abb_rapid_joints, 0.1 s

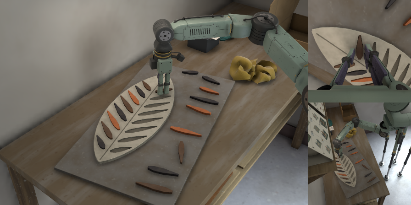R joints 31 102 -92 84 102 -89 -6, 796 109 42, 0 0 -100, -85 53 0, 26. Torso joints 619. Base. Camera -6 1050 917, 53 -59 -61, -74 -67 1
MoveAbsJ [31.3,101.5,-92.4,83.5,101.6,-88.9,-5.9], vmax, fine, tool0;
g_MoveTo 26.4;
Set_torso [618.6];
Set_base [0.0,0.0,0.0];

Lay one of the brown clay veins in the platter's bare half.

g_MoveTo 33.4;
Set_base [-0.1,-0.1,0.0];
